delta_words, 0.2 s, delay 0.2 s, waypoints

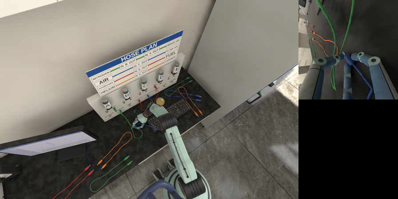R -116 1199 357, -62 65 -43, 53 76 37, 23, tips 0 -21 146, 17 7 146, -18 7 146. Base. Camera 1216, 1 89 46, 100 -1 0

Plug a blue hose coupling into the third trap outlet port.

R down 7 near 1 tipaway 0 close 23t500510496i487495495m513495495 B500500500
